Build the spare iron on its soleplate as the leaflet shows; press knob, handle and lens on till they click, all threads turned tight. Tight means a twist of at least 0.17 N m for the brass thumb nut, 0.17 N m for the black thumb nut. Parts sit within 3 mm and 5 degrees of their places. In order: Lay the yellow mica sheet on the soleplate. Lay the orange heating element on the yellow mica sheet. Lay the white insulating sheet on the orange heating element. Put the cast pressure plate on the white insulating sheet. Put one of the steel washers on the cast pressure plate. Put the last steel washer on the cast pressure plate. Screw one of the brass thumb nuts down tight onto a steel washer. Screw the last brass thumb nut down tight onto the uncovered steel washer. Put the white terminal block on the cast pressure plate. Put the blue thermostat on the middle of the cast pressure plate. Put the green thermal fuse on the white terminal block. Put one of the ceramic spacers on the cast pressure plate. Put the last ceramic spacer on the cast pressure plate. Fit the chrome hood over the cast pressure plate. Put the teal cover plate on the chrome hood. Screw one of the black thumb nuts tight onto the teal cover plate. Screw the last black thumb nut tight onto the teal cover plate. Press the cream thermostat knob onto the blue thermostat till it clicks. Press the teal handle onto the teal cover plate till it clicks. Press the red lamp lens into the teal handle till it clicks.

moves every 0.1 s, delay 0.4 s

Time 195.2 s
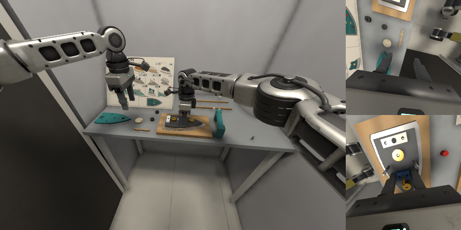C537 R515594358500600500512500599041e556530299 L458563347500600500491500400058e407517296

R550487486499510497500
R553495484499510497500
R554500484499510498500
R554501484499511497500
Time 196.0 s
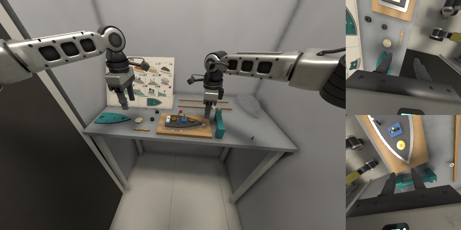C537 R542579350504600499529500596041e583517293 L458563347500600500491500400058e407517296

R552503484499510497500
R550508485498510498500
R543514487498508498500
R532522490499506498500
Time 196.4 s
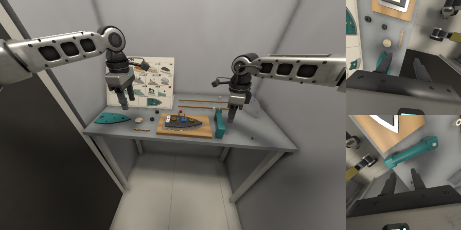C537 R566580343508600496543500590041e599515284 L458563347500600500491500400058e407517296

R519525494
R508522498500502499500
R502514500
R500506500500500500500
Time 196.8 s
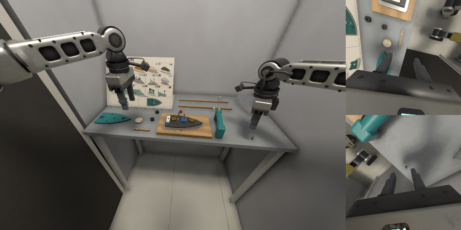C537 R587583337510599493556500583041e609517275 L458563347500600500491500400058e407517296

hold
hold
hold
hold
